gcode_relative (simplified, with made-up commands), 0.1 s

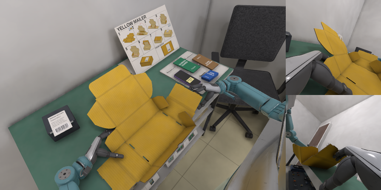R 410 -347 841, 24 79 -56, 51 39 77, 90, tips 15 -6 125, 21 99 126, 4 99 125. L 524 43 813, -40 -82 -41, -84 51 -18, 96, tips 26 11 124, 21 -104 125, 4 -104 126. Base. Camera 179 178 1471, 52 -45 -73, -71 -71 -6

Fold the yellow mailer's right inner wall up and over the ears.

T2 M100 (thumb) -2.2 -1.0 -1.0
